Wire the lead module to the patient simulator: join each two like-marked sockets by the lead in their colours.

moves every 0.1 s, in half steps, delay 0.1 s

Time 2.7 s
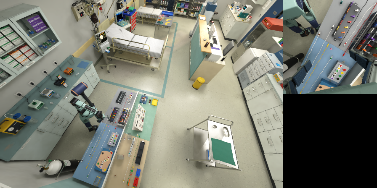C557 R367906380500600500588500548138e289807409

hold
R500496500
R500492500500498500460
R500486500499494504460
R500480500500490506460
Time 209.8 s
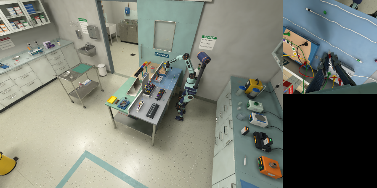C543 R625854777497598521525521405010e683733722

R548466589491516531500
R548466587491514531500
R546466587493514531500
R546466587493516533500
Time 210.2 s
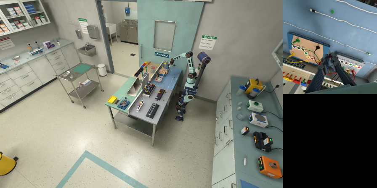C543 R635846797476596516509518402010e698729730

R542468586493516533500
R525472579493516531500
R500478568493516531500
R470482559493516531500
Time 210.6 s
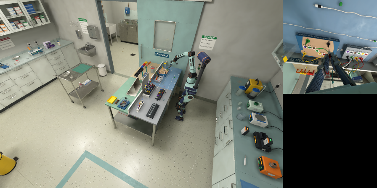C543 R642839816453587515491512401010e711731741

R447486549493514531500
R424492539493514527500
R407496531496512526500
R401498527496510520500
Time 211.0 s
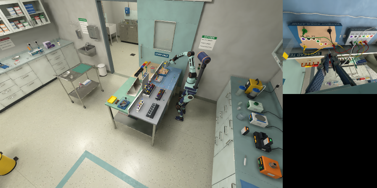C543 R626837825437576516479503402010e711738751

R409500528499508514500
R433510524499504508500
R460522520
R492536517
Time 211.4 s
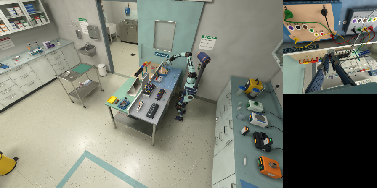C543 R611839831433572517476500403010e705745759

R519550514
R535564511
R537572510
R524572506e517534536
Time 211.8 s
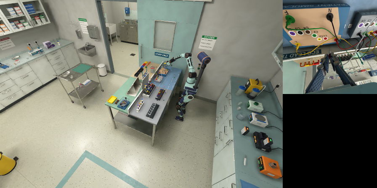C543 R616850834433572517476500403010e707749764

R510568505e507536533
R498556504e502534526
R494542503e498528520
R492526501e495518512
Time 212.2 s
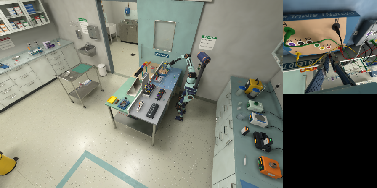C543 R618864835433572517476500403010e710757771

R490514501e493512507
R484508504e487510505
R477506506e482510502
R477506506e482510502
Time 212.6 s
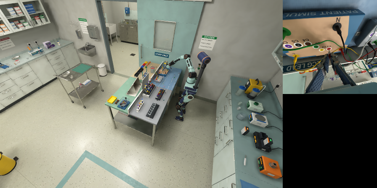C543 R615867836433572517476500403010e708760773

R484504504e486508501
R492500503e494504499
Re498500500
hold
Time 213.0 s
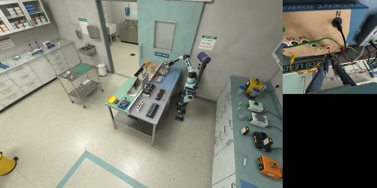C543 R612868836433572517476500403010e705762773

hold
R500504500504500500500
R500508500506500501500
R500512500504500500500
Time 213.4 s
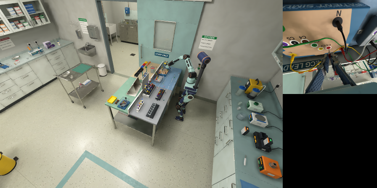C543 R612868836433572519475502403010e706762774

R500512500
R502512502
R500510502
R500506500
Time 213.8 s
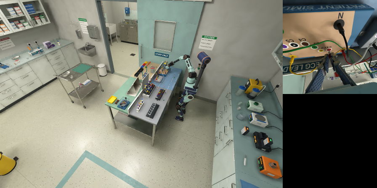C543 R612871836433571519476503403010e707764775

hold
hold
R500512500
R500522500
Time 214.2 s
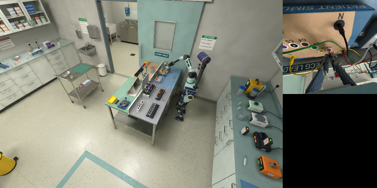C543 R612871836433571519476503403010e707764775

R500532500
R500540500
R500536500
R500532500
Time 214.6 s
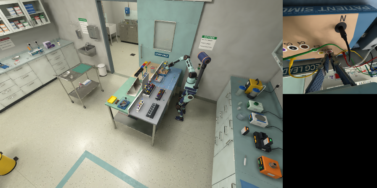C543 R612873836431570520476504403010e709768778

R500520500
R500508500
R500500500
R500494500
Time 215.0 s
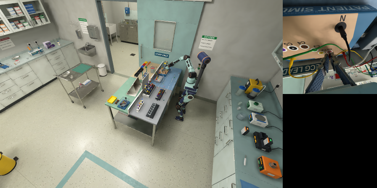C543 R612873836432571519476503403010e708766777

hold
R500494500
hold
hold
R500494500500500500510
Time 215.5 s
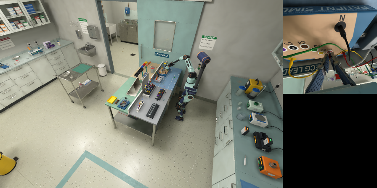C543 R612873836433572519476503403010e707766776

R500494500500500500509
hold
R502502498
hold
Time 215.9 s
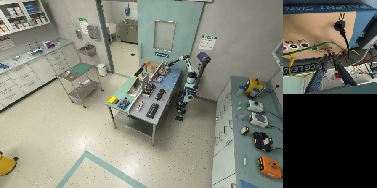C543 R612872836433572519476503403019e707765776

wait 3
R500502500
hold
R500502500
hold
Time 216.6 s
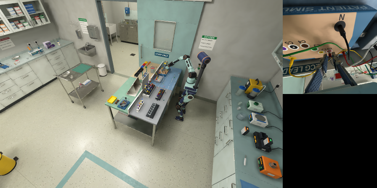C543 R612873836433572519476503403019e707765776

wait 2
R502494498
R508488497
R516478496498502500500
R521470492494506497509
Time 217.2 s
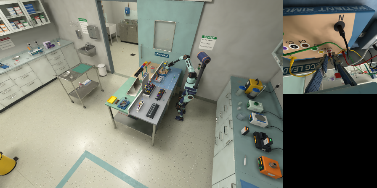C543 R613871836433572519476503403019e707764775

R522464484488510495500
R519464472483512492500
R510472459479516490500
R499480448475520490500
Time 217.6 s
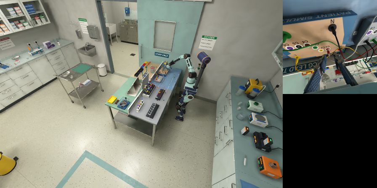C543 R617864832437575517469496405028e705755768

R486490434473522489500
R479498428473522487500
R473504423471522487500
R471506423471522487500
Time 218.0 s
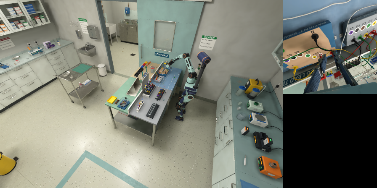C543 R615861819445583511453481414028e695747757

R471506421473522487500
R472504419473522487500
R472504419471522489500
R471506423471522489500e459502462
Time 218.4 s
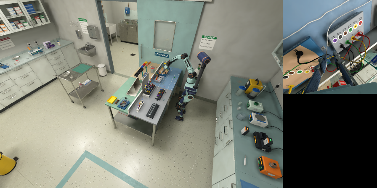C543 R608863799456590500436468430028e682745745

R473506423473522487500
R472504419473522487500
R473504423473522489500
R471504423471522489500
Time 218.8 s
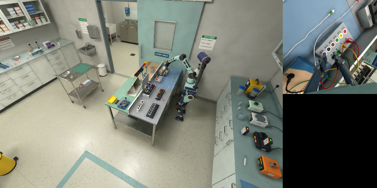C543 R603863784462592490424463447028e676745739

R471504421471522489500
R471504421471522487500
R473504423473522489500
R471504421473522489500
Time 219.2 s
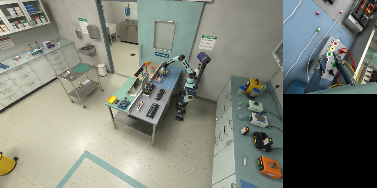C543 R596864764468591474412461472028e670747734

R472504419473522489500
R471504421473520489500
R471504423471520489500
R471504423471522489500
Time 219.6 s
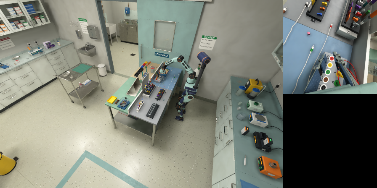C543 R591865749470588463407465492028e666749732

R470502419473522489500
R471502421473522489500
R471504421471522489500
R471504423473522489500
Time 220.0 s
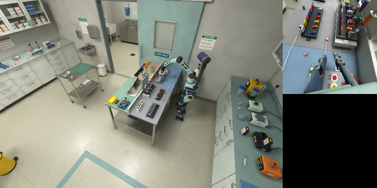C543 R585866731470581450405474515028e662752730

R471504425473522489500
R475510429473522489500
R478518440475520490500
R482526454477518492500e480528502
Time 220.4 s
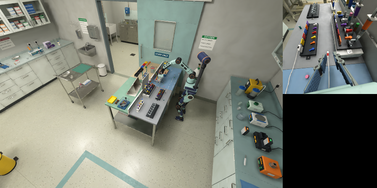C543 R578868713467571438408490537028e657757729

R489530471482514494500
R496530484486510495500
R497522494492506497500
R498516498496504500500
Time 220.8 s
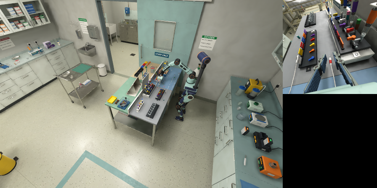C543 R576873707465565433411499546028e654762730

R500508500
hold
hold
hold
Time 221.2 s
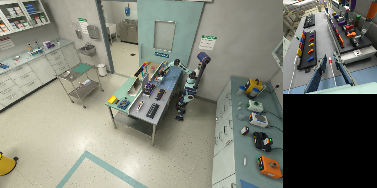C543 R576875707464564432412500547028e654764731

hold
hold
hold
R500498500
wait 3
R504510500500500500490
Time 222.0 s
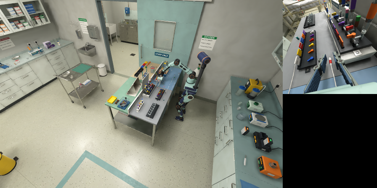C543 R576875707464564432412500547028e654764731

R506520501
R508530501500502500500
R510536501
R508538499500502500500
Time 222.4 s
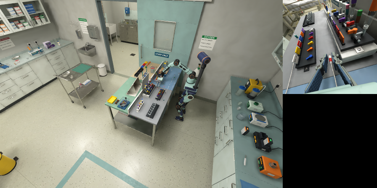C543 R577881707463564433412500548018e653767733

R504534500
R502522500
R502514500
R500508500
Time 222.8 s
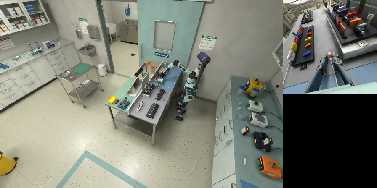C543 R578886707463564433412500548018e652770734

hold
R500508500502500500482
hold
hold
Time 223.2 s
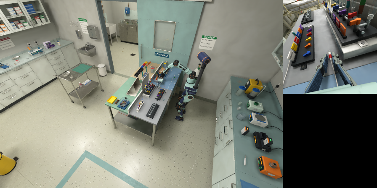C543 R578886707463564433412500548011e652770735

hold
hold
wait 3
R498502504
R498496504
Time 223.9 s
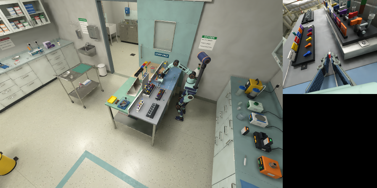C543 R578886707463564432412500548010e652770734

R499480506504498500500
R501460506506496501500
R503440510512492501500
R502424516518488504500
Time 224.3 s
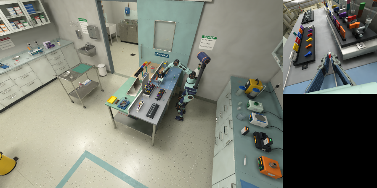C543 R578880708464566435412498547010e655763731

R500412522524484504500
R500402524528482505500
R497400528530480505500
R495398532530480505500
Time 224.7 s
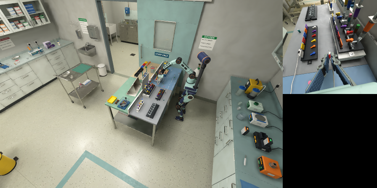C543 R579863712468575442408488536010e661752725

R495396532530480505500
R495396532532478505500
R495396532532478505500
R495396532532480505500
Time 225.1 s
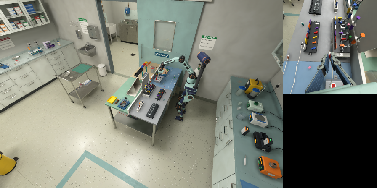C543 R578840719472586457404477517010e669741716

R495398532529480507500
R495396532529480507500
R495396532532480505500
R495400532532480505500
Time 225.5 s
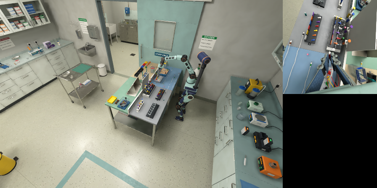C543 R577817726473593473404471496010e675736711

R495420534530480505500
R495444536529480507500
R494478540531478507500
R496512544531478507500
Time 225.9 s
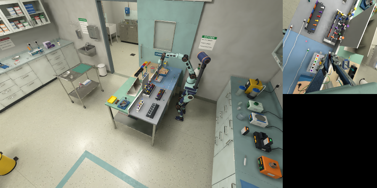C543 R576799734472596491408470474010e678734709

R493552548532480505500
R493576552532480505500e499498486
R493590552531480507500
R495594550531480507500
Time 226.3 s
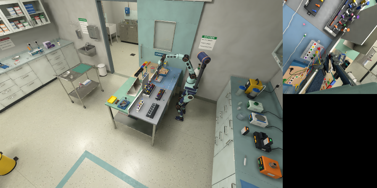C543 R574811746467594511416476451010e678733706

R502592544529480507500
R511590533529480507500
R525584516531482507500
R538580500531482507500
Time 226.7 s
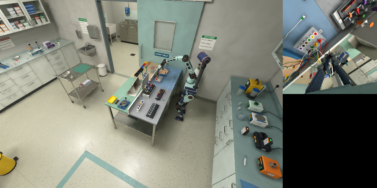C543 R575831754459587526426485434010e678733704

R550576481528482505500
R557574471524484504500
R551574473518488504500
R538574479514492501500
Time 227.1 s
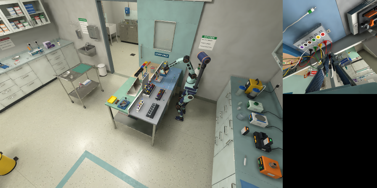C543 R585845751452580536435495424010e678733695

R519574492508496499500
R504568500
R497560506500500500500
R491546507
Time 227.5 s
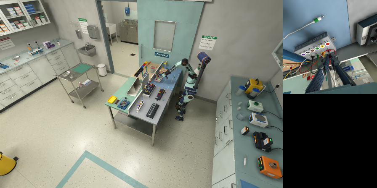C543 R590861749450577540438500422010e669740685

R491526505
R496514504
hold
hold
